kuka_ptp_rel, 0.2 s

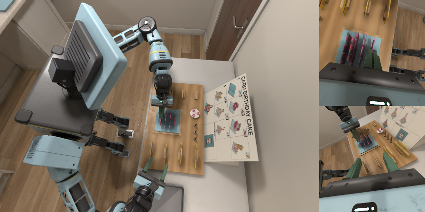R joints 64 52 -7 115 -74 82 -27, 474 -235 203, 24 83 -51, 96 -29 -2, 62. L joints -47 143 71 114 -68 42 -23, 454 28 89, 0 -59 -81, -100 0 0, 1. Torso joints 396. Base. Camera 501 -273 898, -7 41 -91, 99 12 -3

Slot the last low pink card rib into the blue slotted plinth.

R: PTP_REL {A1 8.91, A2 -5.27, A3 -9.70, A4 -7.77, A5 -4.47, A6 5.44, A7 -4.79}
R: GRIP(54.1)
L: PTP_REL {A1 -0.35, A2 0.67, A3 -0.13, A4 -0.50, A5 -0.24, A6 -0.31, A7 0.16}
L: GRIP(0.0)
